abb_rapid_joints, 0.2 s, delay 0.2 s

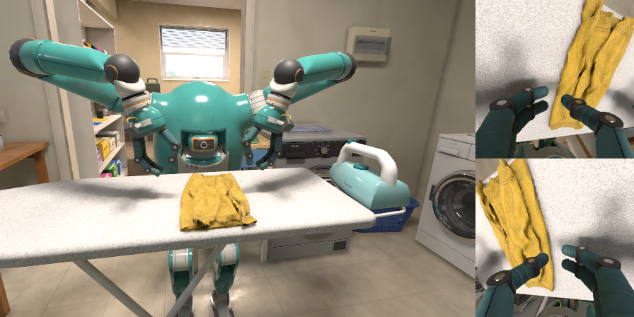R joints 143 79 -102 114 -57 65 -18, 468 -129 962, 2 33 -94, -25 -91 -32, 18, tips 0 -17 144, 12 18 146, -12 17 146. L joints 143 73 -101 110 -56 66 -21, 472 105 965, 0 -31 -95, 18 -93 31, 17, tips 0 18 144, 12 -17 146, -12 -17 146. Torso joints 368. Camera 1115 -94 1165, -94 22 -28, 22 98 2
T_ROB_R: MoveAbsJ [143.0,78.5,-102.1,113.8,-57.3,64.8,-18.3], vmax, fine, tool0;
T_ROB_R: g_MoveTo 17.5;
T_ROB_R: Set_thumb [0.0,-17.2,144.1];
T_ROB_R: Set_index [11.5,17.7,145.7];
T_ROB_R: Set_middle [-11.5,17.2,145.9];
T_ROB_L: MoveAbsJ [143.0,73.3,-101.0,110.4,-55.9,65.9,-20.6], vmax, fine, tool0;
T_ROB_L: g_MoveTo 17.3;
T_ROB_L: Set_thumb [0.0,17.6,144.1];
T_ROB_L: Set_index [11.5,-16.8,145.6];
T_ROB_L: Set_middle [-11.5,-16.7,145.6];
Set_torso [367.8];

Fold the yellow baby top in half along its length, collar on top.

T_ROB_R: MoveAbsJ [145.5,79.0,-103.8,119.1,-58.8,63.5,-8.6], vmax, fine, tool0;
T_ROB_R: g_MoveTo 24.0;
T_ROB_R: Set_thumb [0.0,-21.1,145.0];
T_ROB_R: Set_index [11.5,19.9,146.3];
T_ROB_R: Set_middle [-11.5,19.6,146.5];
T_ROB_L: MoveAbsJ [148.4,74.0,-103.1,121.3,-58.6,64.2,-3.5], vmax, fine, tool0;
T_ROB_L: g_MoveTo 23.5;
T_ROB_L: Set_thumb [0.0,21.0,145.6];
T_ROB_L: Set_index [11.5,-19.7,146.5];
T_ROB_L: Set_middle [-11.5,-19.6,146.4];
